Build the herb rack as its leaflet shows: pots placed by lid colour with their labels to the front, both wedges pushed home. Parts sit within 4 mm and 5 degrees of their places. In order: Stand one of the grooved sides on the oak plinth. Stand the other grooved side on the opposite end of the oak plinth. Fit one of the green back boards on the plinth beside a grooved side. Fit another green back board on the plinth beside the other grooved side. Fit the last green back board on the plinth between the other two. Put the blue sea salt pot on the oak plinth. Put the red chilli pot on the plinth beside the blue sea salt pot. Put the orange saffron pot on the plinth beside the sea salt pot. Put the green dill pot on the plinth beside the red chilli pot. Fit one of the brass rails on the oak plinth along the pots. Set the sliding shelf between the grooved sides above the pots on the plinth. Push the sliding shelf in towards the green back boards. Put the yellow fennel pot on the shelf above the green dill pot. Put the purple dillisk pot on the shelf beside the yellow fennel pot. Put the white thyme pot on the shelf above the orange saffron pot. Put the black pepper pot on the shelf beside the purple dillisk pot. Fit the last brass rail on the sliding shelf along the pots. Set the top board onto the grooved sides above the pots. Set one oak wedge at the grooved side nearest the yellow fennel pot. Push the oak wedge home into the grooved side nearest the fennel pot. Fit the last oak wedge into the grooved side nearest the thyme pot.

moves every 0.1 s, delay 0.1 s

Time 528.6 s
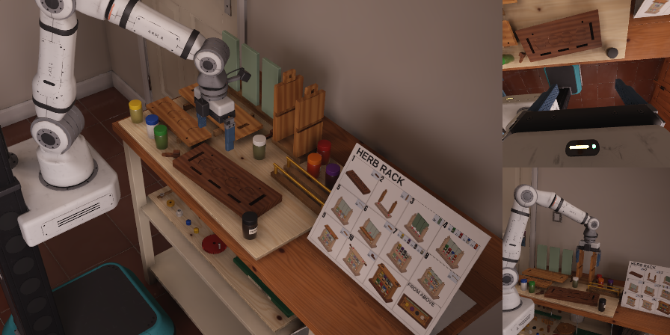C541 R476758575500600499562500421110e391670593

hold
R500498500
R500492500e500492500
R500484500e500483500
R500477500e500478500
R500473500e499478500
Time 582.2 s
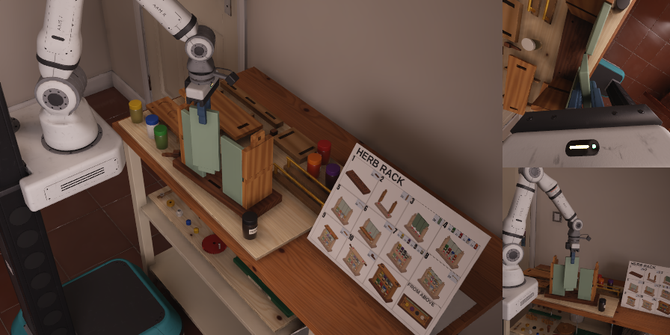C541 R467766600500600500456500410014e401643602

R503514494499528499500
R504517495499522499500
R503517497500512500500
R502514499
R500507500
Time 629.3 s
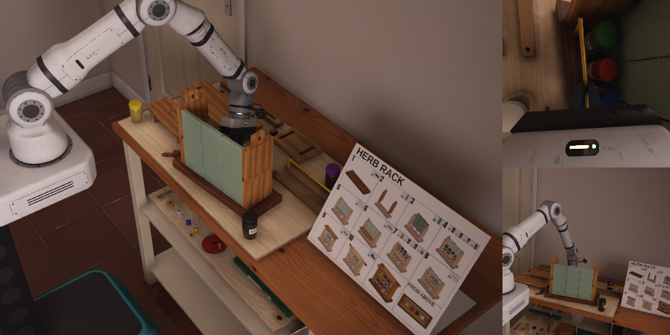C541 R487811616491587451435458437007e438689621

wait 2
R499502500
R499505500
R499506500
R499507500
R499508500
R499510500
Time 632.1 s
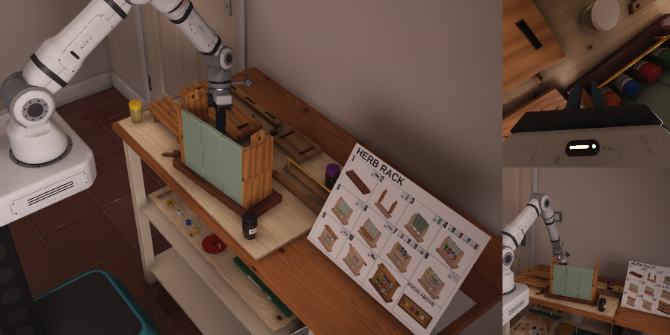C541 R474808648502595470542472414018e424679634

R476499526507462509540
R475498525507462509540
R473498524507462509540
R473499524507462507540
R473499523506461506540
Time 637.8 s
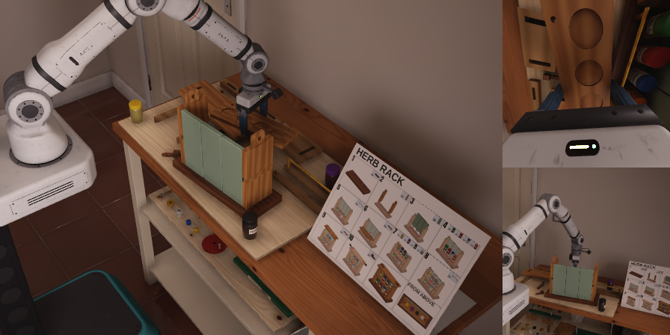C541 R502798636500600500434500425085e434680614

R494499475500513500500
R491499485
R493499493
hold
hold
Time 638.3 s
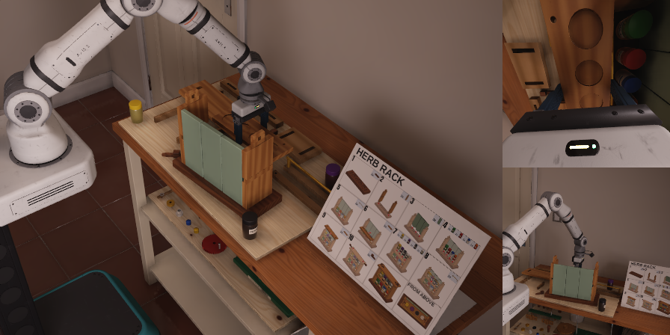C541 R499798629500600500426500433085e433677610

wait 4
R498500498
R496500496
R495500495
R496499496
R497500497
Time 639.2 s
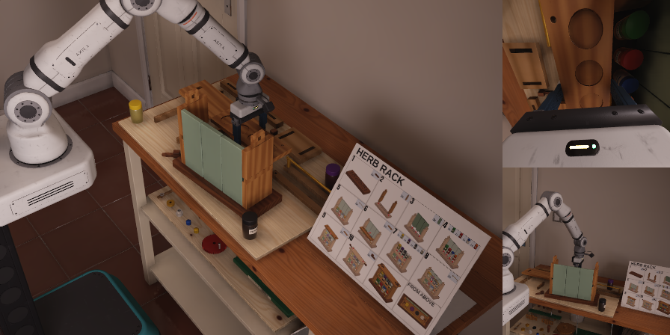C541 R498798627500600500426500433085e433676609

R498500497
R499500496
R501499495499500500500
R500499497499499500500
R499498498500498500500
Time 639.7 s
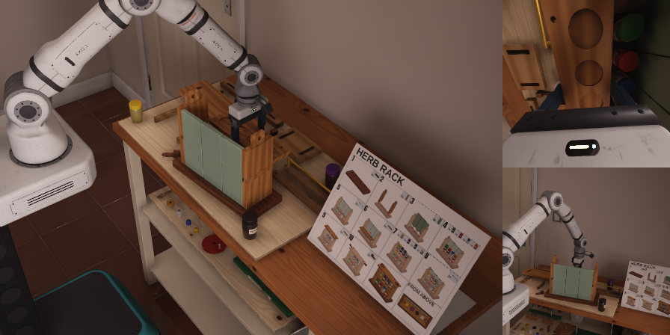C541 R497798625500600499426500433085e433676608

R498498499500498499500
R498499499500498499500
R497500499499498500500
R496501498499498500500
R496501498
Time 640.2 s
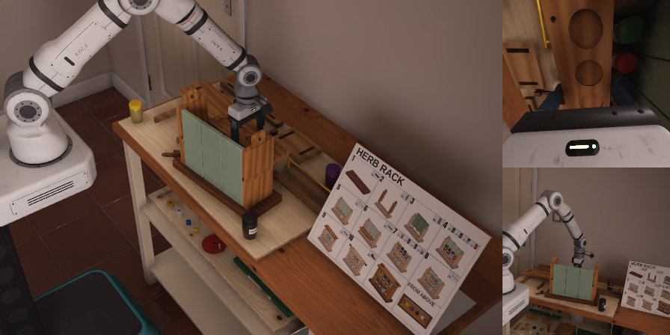C541 R496798625501600499428500430085e432675608

R496499498
hold
hold
hold
hold
R495500496
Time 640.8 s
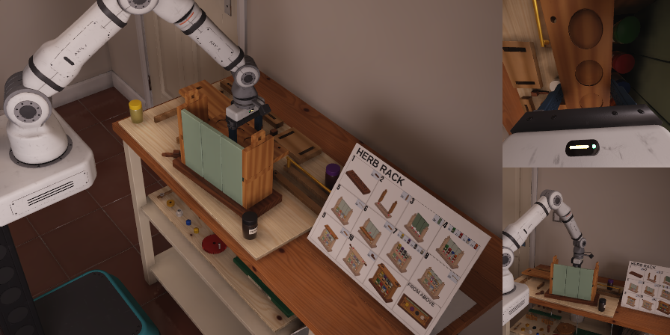C541 R495798624501600499429500430085e432674608

R490500492
R485499486
R482499483
R483500484
R487500488500500500510
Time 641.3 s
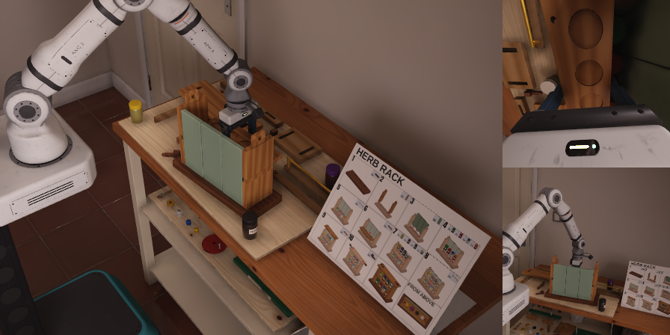C541 R488799618501600499429500430085e428670604

R493500494500500501507
hold
hold
R500499500
R499495500496500504500
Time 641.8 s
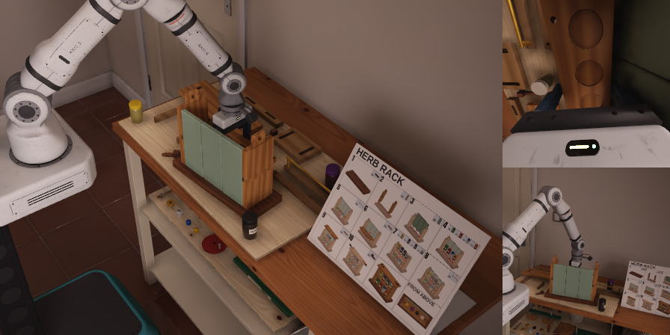C541 R486799616500600499429500430092e428669603

R500491499492500508500
R501490500490500510500
R501491501491500510473
R502494502494500506500
R502499503497500503500
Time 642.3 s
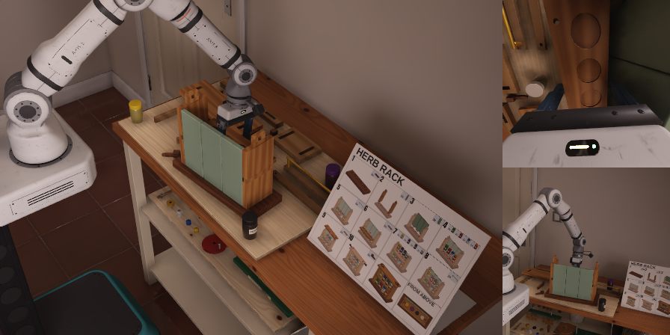C541 R486794616486598486430480431079e430673608

hold
R500502499
R496501495
R492500493
R492499493
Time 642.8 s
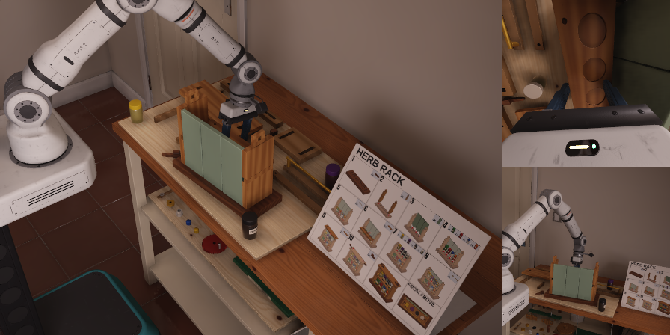C541 R486795615485598484430478432066e430673607

R494500494
R496500495
R497500497
hold
hold
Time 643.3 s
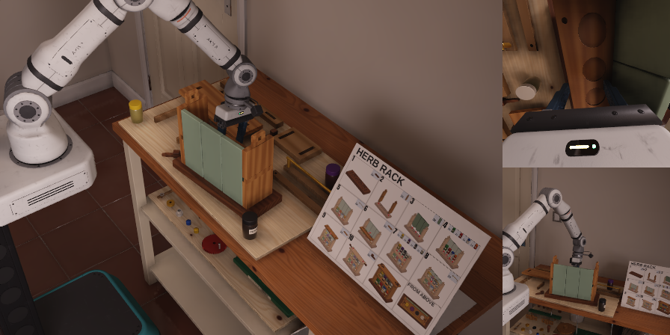C541 R483795613485598484430478432066e430672606

hold
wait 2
R501492501
R503482504
R502472513500501499500
R500466522499504498500
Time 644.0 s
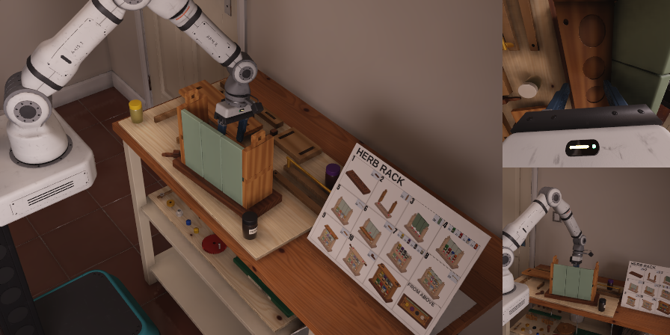C541 R484790614485598484430479432065e427669607

R495462534498507497500
R490462542498509496500
R485464547498510495500
R480469549498510495500
R472480549498511496500
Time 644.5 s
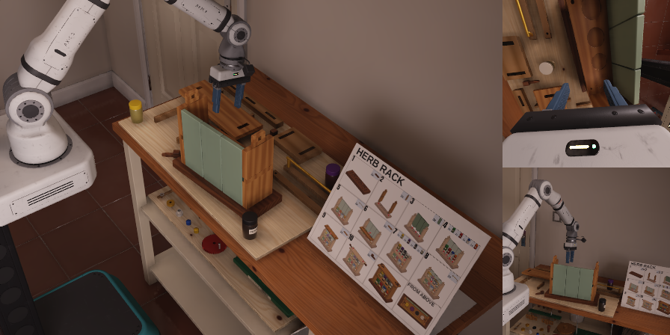C541 R479771634490598483420482443065e414661615

R464491547498512496489
R458503543498512497500
R455512538497512498500
R453519535497512498500
R453523533498511497500
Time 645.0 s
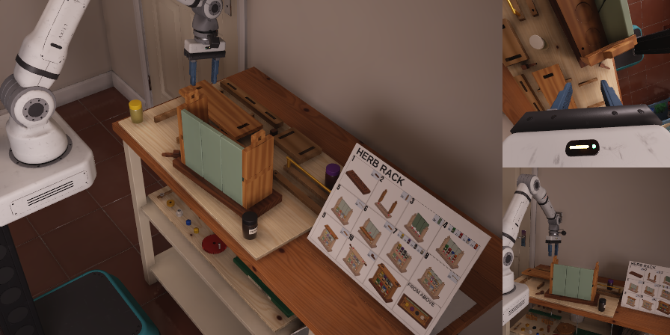C541 R458771657493598480408485463054e403658625

R452524531498511497500
R451524530499511497500
R451525529499510497500
R451525528499510497500
R451526528500510496500
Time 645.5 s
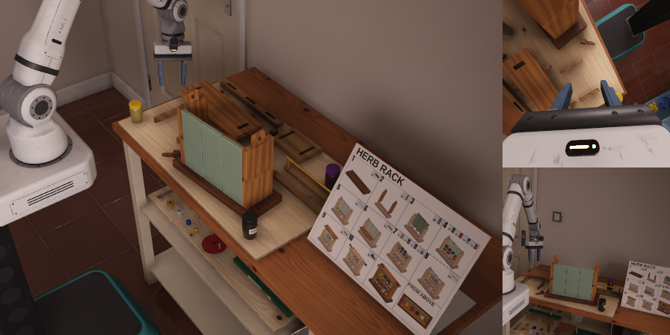C541 R433784673495597478402491481054e395660638

R452526527500510495500
R453527525500510496500
R456529523501509496500
R465530518501507497500
R475528513501505498500
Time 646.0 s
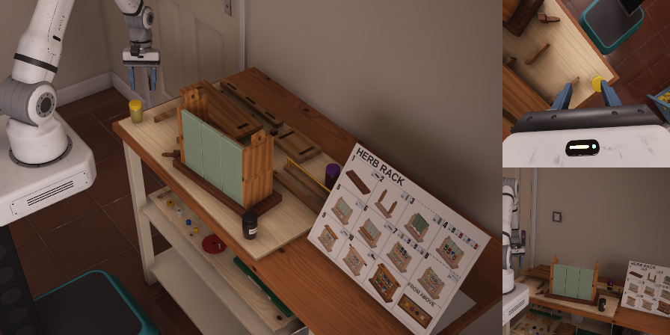C541 R408799687499598478400499498054e386667652

R487522507501503499500
R496516502
R500508499
hold
R500500500
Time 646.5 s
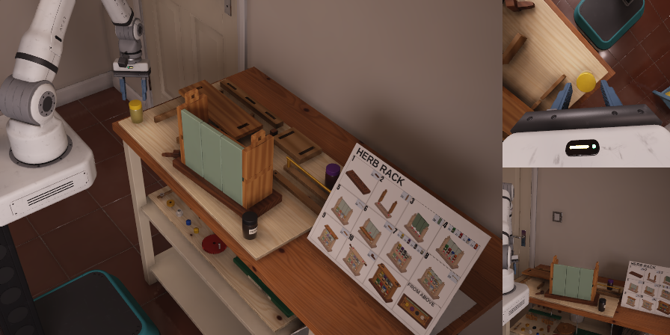C541 R403808689500598479400500502054e386671657

hold
hold
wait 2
R500505499
R500510499500499500500
R500516499
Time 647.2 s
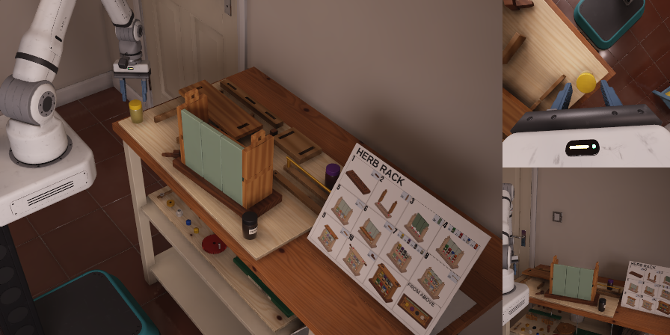C541 R403810689500598479400500501054e386673658

R500518500
R500515500
R500511500500500500460
R500505500500500500460
R500502500500500500460
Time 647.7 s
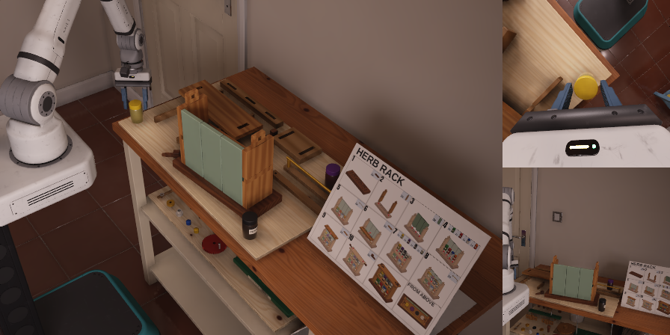C541 R403817689500598479400500501044e388677662

R500500500500500500460
R500500500500500500490
R500500500500500500490
R500499500500500500490
R501492499
R504482498
R515472493
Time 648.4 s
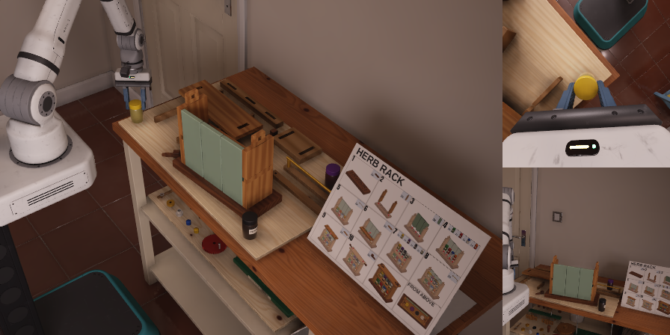C541 R404815689500598479400500501041e387675660

R528466488
R540465482499501501500
R546466478
R549467476
R551468475
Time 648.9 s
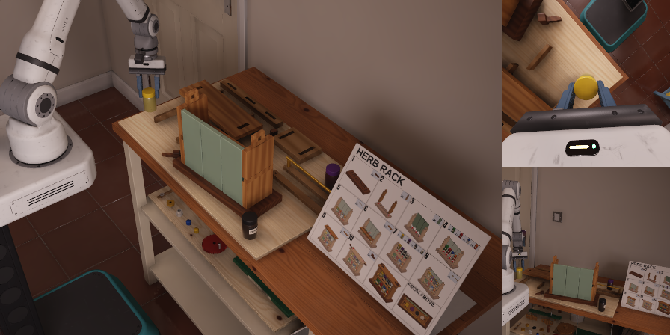C541 R422797680499598478400499502041e395665645

R551470475500501499500
R550471474
R550471473501500499500
R549470472501500498500
R549471471
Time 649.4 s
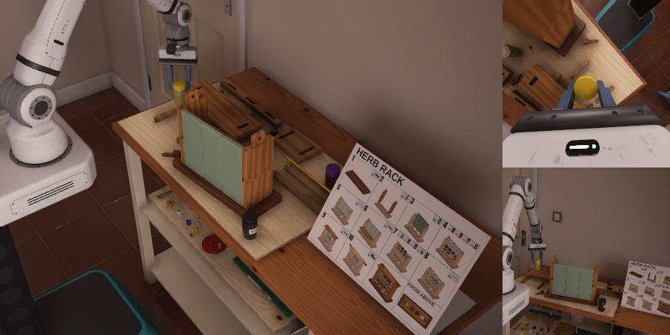C541 R449782667499598479400500503041e402660630

R548472469500500498500
R547474466501500498500
R544477461
R539484454
R534491449
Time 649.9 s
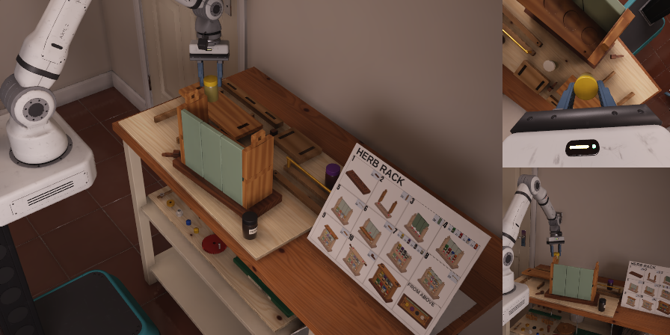C541 R473768648502598481400502503041e408658618

R529498444499499501500
R525503442
R522508441499499501500
R520510441
R519512441499499500500
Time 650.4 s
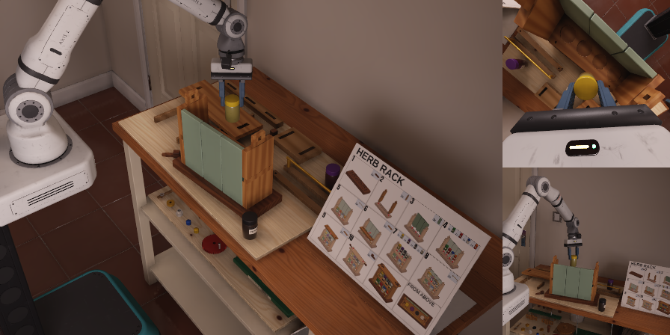C541 R488769618500598480400500502041e416660605

R517515444498499500500
R514518455
R510520467
R505519481
R502515493
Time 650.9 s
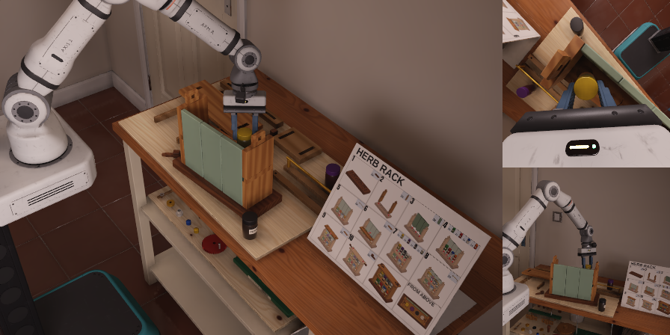C541 R495778594500598478400500501041e424664597

R500508500
hold
hold
hold
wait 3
R500503500500499500500
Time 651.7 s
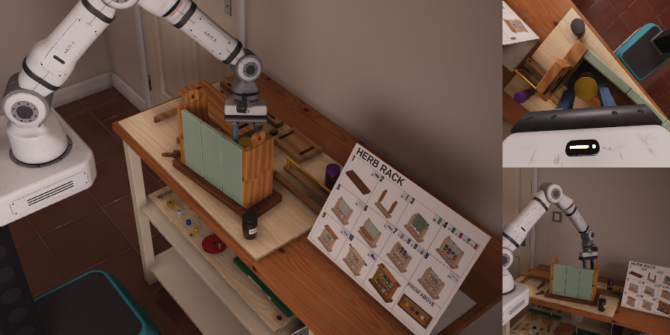C541 R496781594500598478400500501041e425665597

R500507500
R500508500
R500506500
R499503500
R499501500500500500510
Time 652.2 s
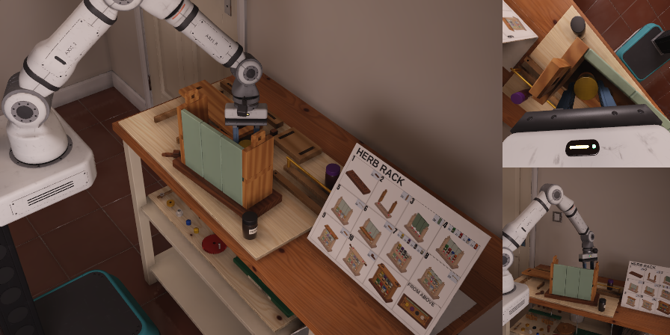C541 R496784594500598478400500500041e426667597

R500501500501500500506
hold
R500501500500500500500
hold
hold
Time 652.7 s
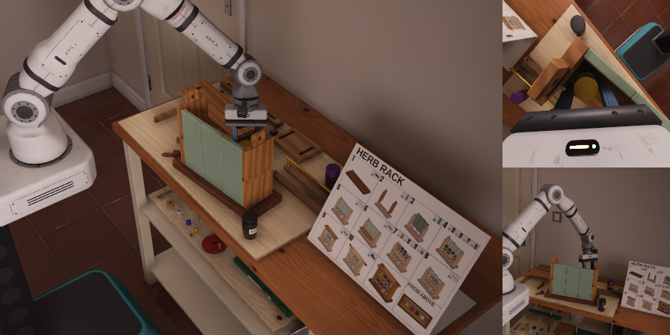C541 R496785594500598479400500500047e426667597

hold
R500491499
R500481500
R501476503500499500500
R506478507500496501500
